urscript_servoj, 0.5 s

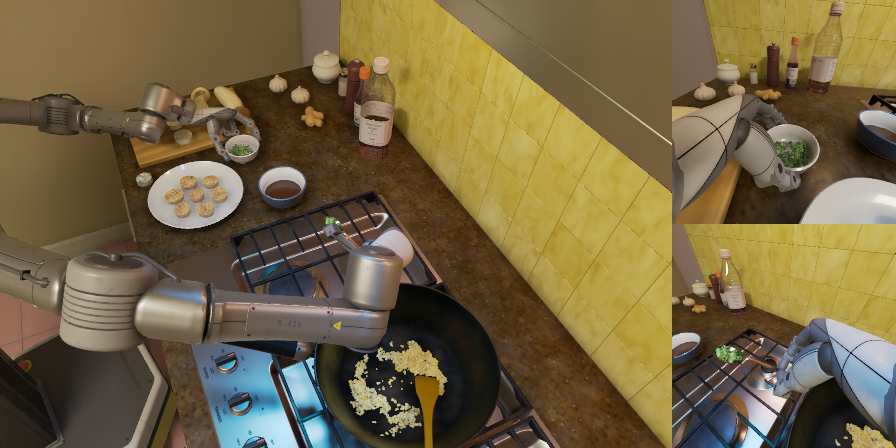R joints 87 84 -123 52 1 57 136, 678 -585 1075, -2 51 -86, 100 5 1, 0, tips 18 40 122, 21 56 124, 7 49 68, -11 47 61. L joints 44 27 -48 102 19 -57 88, 714 -30 941, 16 -63 -76, -99 -10 -12, 76, tips 11 -5 134, 26 -100 136, 7 -94 135, -11 -47 60. Torso joints 711. Camera 285 -993 1814, 40 52 -76, 79 -61 1
servoj([1.5233, 1.4690, -2.1413, 0.9101, 0.0256, 0.9956, 2.3652]) # right
rq_move(255) # right
set_thumb([0.018, 0.040, 0.122]) # right
set_index([0.021, 0.056, 0.124]) # right
set_middle([0.007, 0.049, 0.068]) # right
set_ring([-0.011, 0.047, 0.061]) # right
servoj([0.7705, 0.4663, -0.8432, 1.7822, 0.3255, -0.9996, 1.5419]) # left
rq_move(69) # left
set_thumb([0.011, -0.005, 0.134]) # left
set_index([0.026, -0.100, 0.136]) # left
set_middle([0.007, -0.094, 0.135]) # left
set_ring([-0.011, -0.047, 0.060]) # left
set_torso([0.711])

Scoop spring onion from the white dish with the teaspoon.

servoj([1.4887, 1.4838, -2.1884, 0.6851, -0.0198, 1.0234, 2.4042]) # right
rq_move(254) # right
set_thumb([0.019, 0.049, 0.119]) # right
set_index([0.022, 0.046, 0.119]) # right
servoj([0.7706, 0.4669, -0.8428, 1.7819, 0.3264, -0.9993, 1.5418]) # left
rq_move(106) # left
set_thumb([0.012, -0.020, 0.134]) # left
set_index([0.026, -0.094, 0.136]) # left
set_middle([0.007, -0.087, 0.135]) # left
set_ring([-0.011, -0.046, 0.061]) # left
